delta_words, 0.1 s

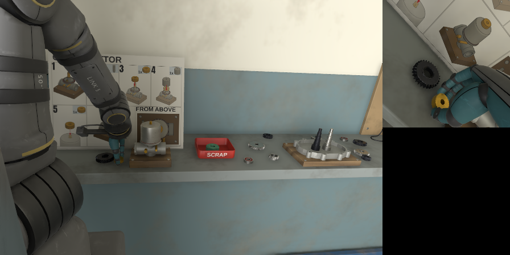R -191 355 632, 0 100 0, -14 0 99, 20, tips 13 22 104, 20 54 105, 6 55 105. Base. Camera 376, 2 36 93, 100 -6 0

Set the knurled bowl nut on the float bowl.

R right 3 up 30 away 1 ccw 21 close 15t501516495i499490497m499491497 B500500500
